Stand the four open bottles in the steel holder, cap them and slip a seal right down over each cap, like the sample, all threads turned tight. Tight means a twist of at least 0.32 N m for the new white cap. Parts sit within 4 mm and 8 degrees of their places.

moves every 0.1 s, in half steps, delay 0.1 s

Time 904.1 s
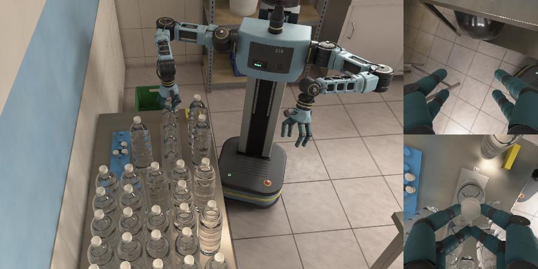C546 R470784568500600501594500534022t518481630i519519630m481505626r481496625e464729644 L601769504483591462454527584071t519543631i519456631m481456631r481544631e684721544

R477508501498646499500
R477508505498646499500e500502506
R480508510498646499500e501502511
R483508515498646499500e501502517
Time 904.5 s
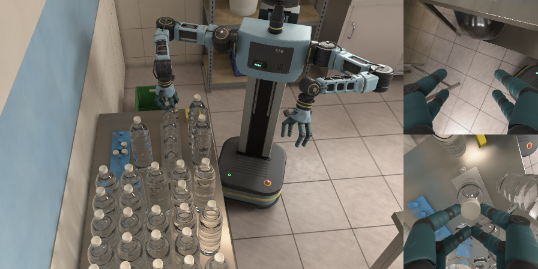C546 R466785568500600500590500456022t518481630i519519630m481505626r481496625e464729644 L601769504483591462454527584071t519543631i519456631m481456631r481544631e684722544

R486508519500646500500
R489508522500646500500
R493508523500646500500
R499508525498646499500
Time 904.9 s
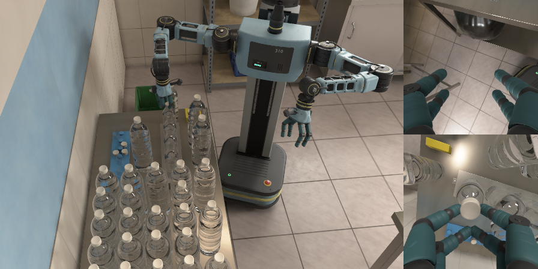C546 R464785571500600501530500405022t518481630i519519630m481505626r481496625e464729646 L601769504483591462454527584071t519543631i519456631m481456631r481544631e684721544

R503508524500648500500
R507508523500648500500
R512508521500648500500
R515508517499646502500
